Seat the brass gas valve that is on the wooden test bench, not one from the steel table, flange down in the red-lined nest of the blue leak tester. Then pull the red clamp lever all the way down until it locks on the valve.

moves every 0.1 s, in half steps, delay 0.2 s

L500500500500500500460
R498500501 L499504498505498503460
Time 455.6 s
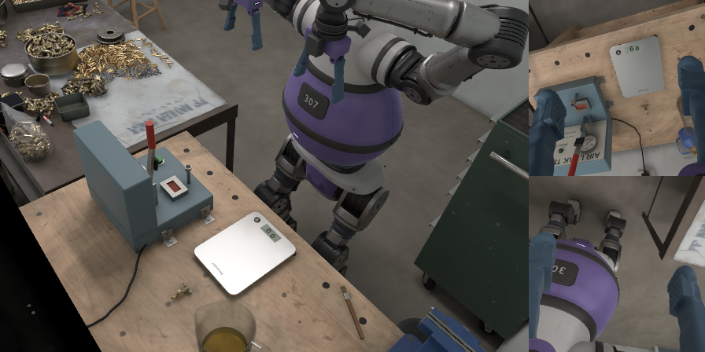C546 R499655527500600500435500576100e465619597 L540643463500600500565500424100e619602452

R497500505 L493508495515494505460
R492500509 L485516492532488512460
R488500513 L477526488548482519483
R485500516 L471532482559478526500e531566444
R481500521 L469534479565474526500e535574446
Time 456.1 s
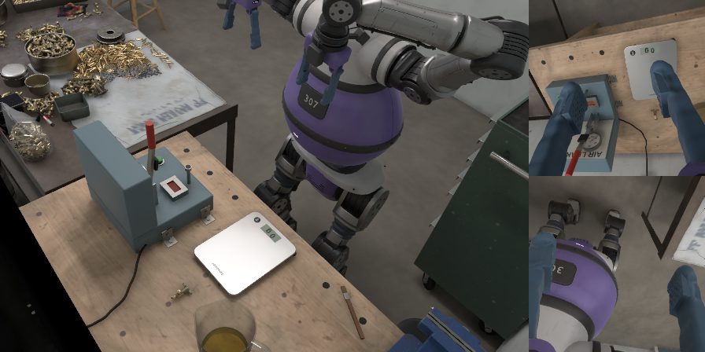C546 R497655529501600500435501576100e464620599 L537647461490597522570523433045e621609445

R481500524 L467534481566470525500e535578449
R480500525 L465534478566466522500e536580456
R478500524 L465536475564462519500
R478500524 L464538470563460514500
R481500524 L463538469562458510500
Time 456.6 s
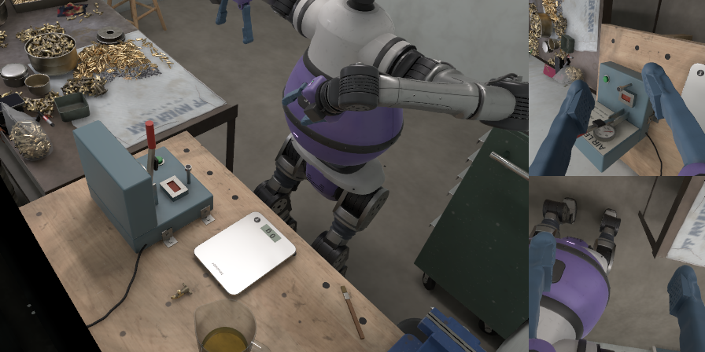C546 R492655536501600500435501576100e462623607 L528656455456563565573567484046e631630432

R484500522 L460540466561454506500
R487500516 L459544464559452501500e519554489
R492500509 L459546462558452497500
R495500504 L456550459556450494500
L455554454555448490500
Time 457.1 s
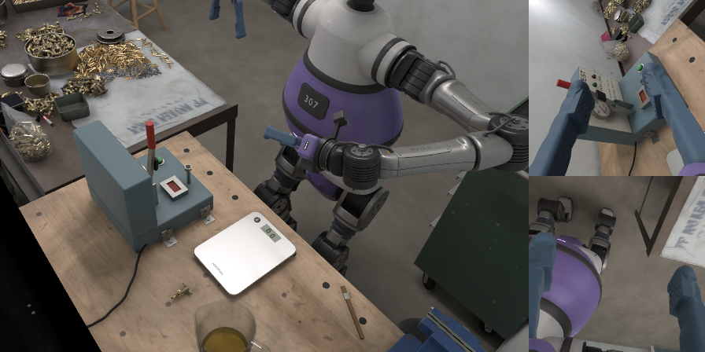C546 R488655540500600500435501576100e461625612 L517668445425522562561559553046e636647428

R500500500 L455556454554448485500
L454558453552448481500
L451560453551448477500
L451562453550448475500
L451566450546448471500
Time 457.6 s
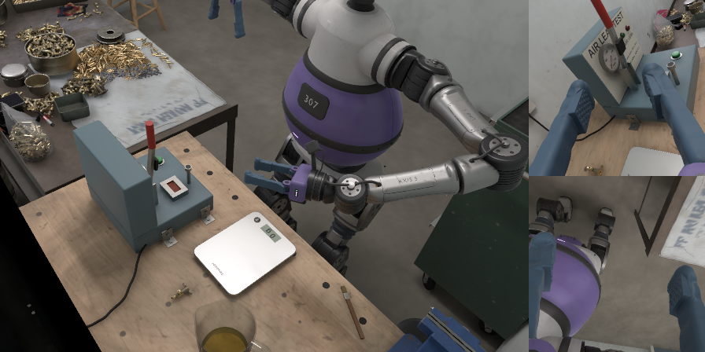C546 R488655541500600500435500576100e461625612 L506682433405510530532518593046e636657426

L450570448538450462500
L448572449525452452500e422462496
L450570451508454445500e393430505
L454570450501454441500e373424518
L454566444500450442500e362446530
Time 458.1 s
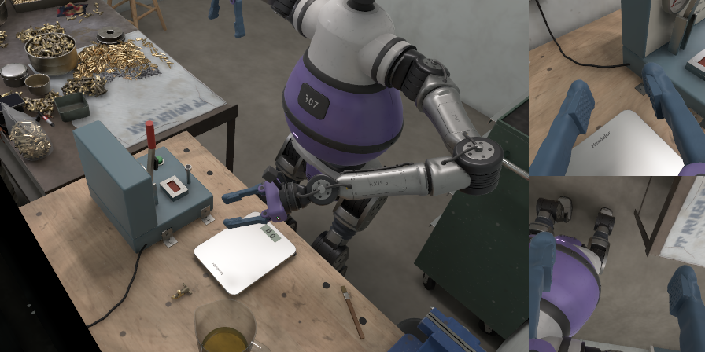C546 R488655541500600500435500576100e461625612 L493702419409540492483481597046e623658424

L452572444501450446500e361494535
L449580444502454453500
L451584453502466466500
L455574460500484484500
L464556470499494496500
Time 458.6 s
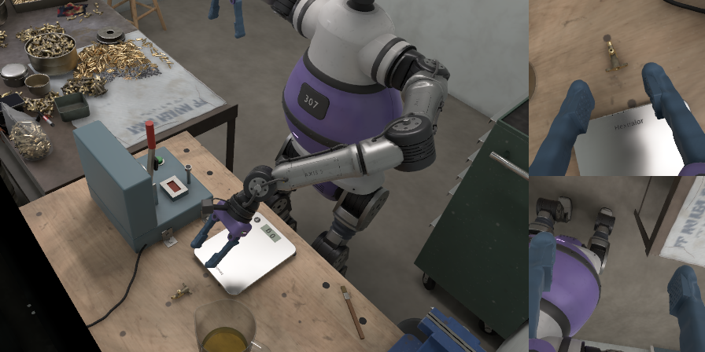C546 R488655541500600500435500576100e461625612 L480727402452579462437499577046e581655434

L475536480
L484516490
hold
hold
hold
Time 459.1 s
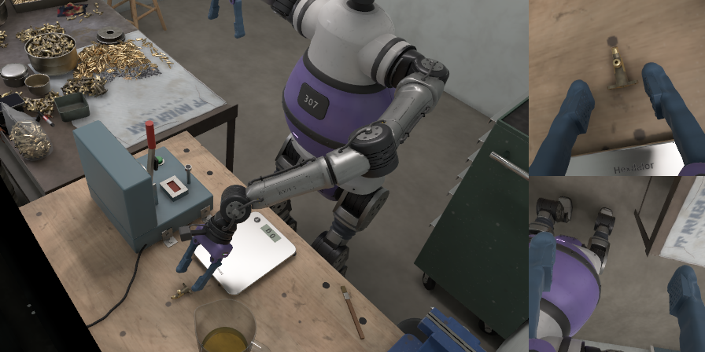C546 R488655541500600500435500576100e461625612 L475737398455580461434500575046e572664438

L499498498
hold
L499502498
L493510495
L487520491
L478532484
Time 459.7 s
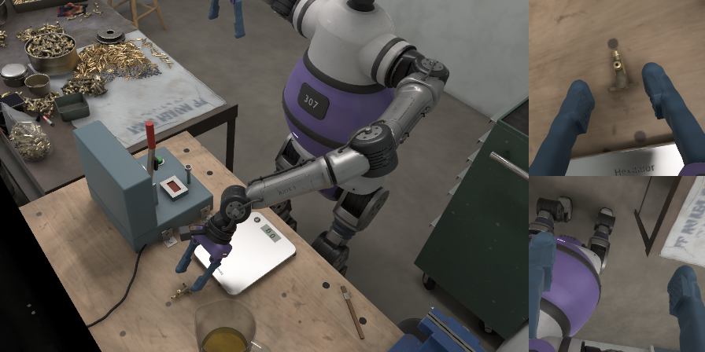C546 R488655541500600500435500576100e461625612 L474737397455580460435500576046e571665439

L476538481
L483530486
L489518491
L495508494
hold
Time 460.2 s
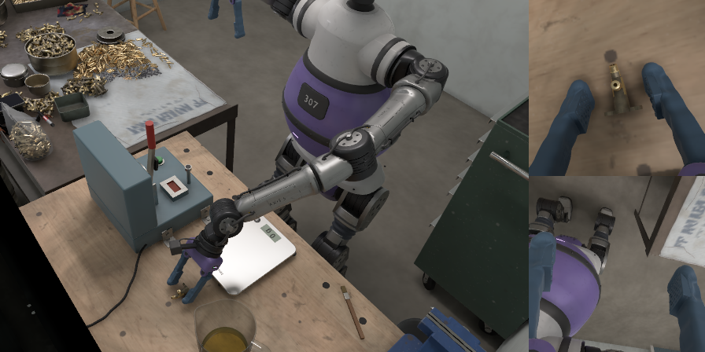C546 R488655541500600500435500576100e461625612 L469744393455580461435500576046e565675445

hold
L500498500498500501460
L500498500500500500460
L500500500500500500460
L500502500500500500460
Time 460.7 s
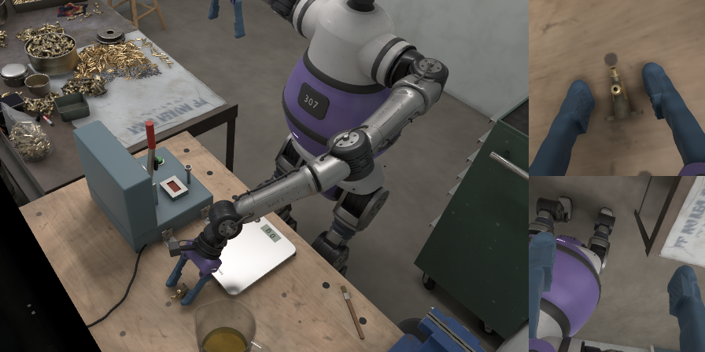C546 R488655541500600500435500576100e461625612 L469745393454580460435500576044e564676446

L500500500500500500476
hold
hold
L507504505505500496500
L516506513509500489500
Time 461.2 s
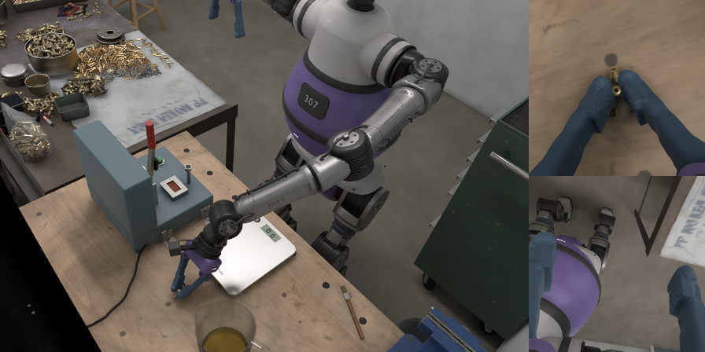C546 R488655541500600500435500576100e461625612 L469745393454580460435500576006e564676446

L524508519514500483500
L528510523517500477500
L532508528519500476500
L535504531522500476500
L529476525516500481500e505470493
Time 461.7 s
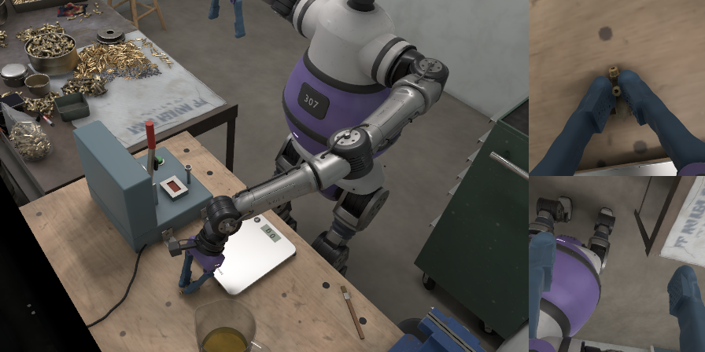C546 R488655541500600500435500576100e461625612 L475745398467590471435500576006e563675447

L517436520505500493500e525442471
Re500500500 L513414521495500507500e550424454
L516426534491500513500
L518440542487500516500
L516438549483500520500
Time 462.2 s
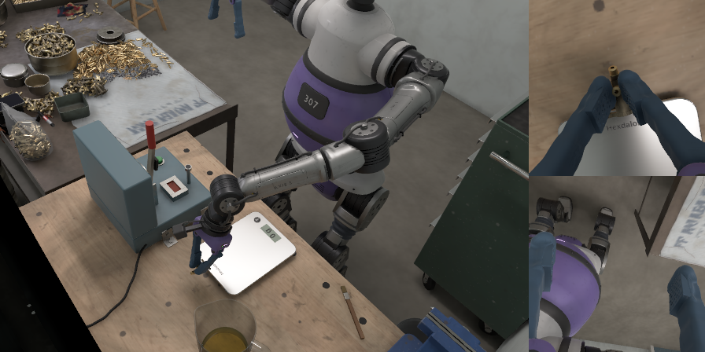C546 R488655541500600500435500576100e461625612 L480730405469591473434500575005e573660438

L514426565477500528500
L506420580472502535500
L491426590469502537500
L473442597466500540500
L456458602467500542500
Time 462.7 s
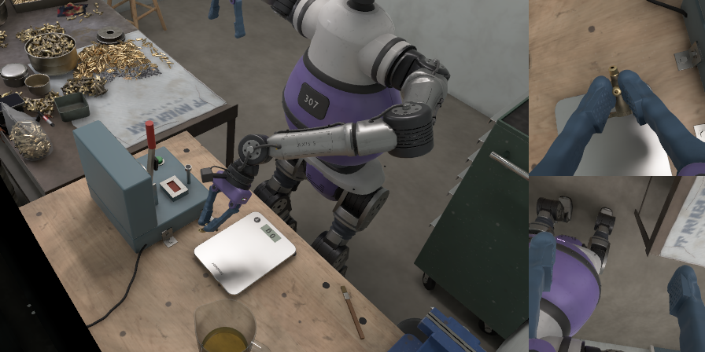C546 R488655541500600500435500576100e461625612 L482711424446570453435501576005e585643434

L443472602469500540500
L436484597470500536500
L437494592473500534500e410534562
L443500581478500527500
L456500562483500520500
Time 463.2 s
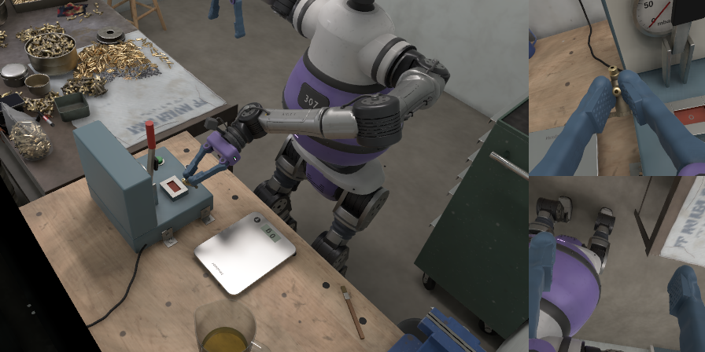C546 R488655541500600500435500576100e461625612 L467704450428532438435500576005e565648445

L473500539489500515500
L486500520494502508500
L494502508
hold
L500500500
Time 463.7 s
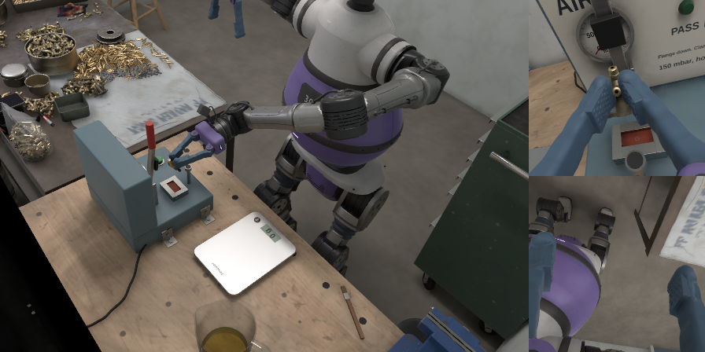C546 R488655541500600500435500576100e461625612 L460704460425517436435500576005e556654454

hold
L499504498498500501500
L499512498497500505500
L499524498491498511500
L497540497484498519500
L496550498481500521500
